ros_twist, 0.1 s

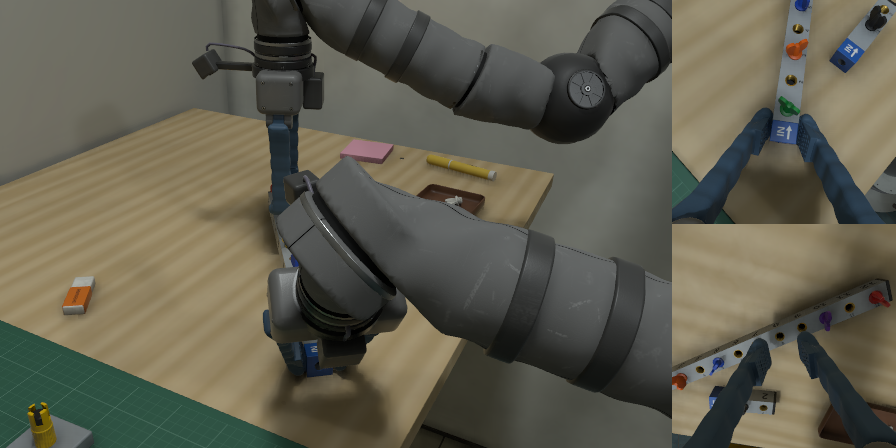R 633 -213 877, 0 -1 -100, -22 -98 0, 29. L 624 24 820, 2 -59 -81, -100 -3 0, 24. Camera 686 507 1207, -14 -88 -46, -99 15 1

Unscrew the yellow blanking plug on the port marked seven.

right_twist: {linear: {x: 0.001, y: 0.066, z: -0.087}, angular: {x: -0.02, y: 0.00, z: 0.57}}
right_gripper: {position: 0.029}
left_twist: {linear: {x: 0.000, y: 0.000, z: 0.000}, angular: {x: 0.00, y: 0.00, z: 0.00}}
left_gripper: {position: 0.000}
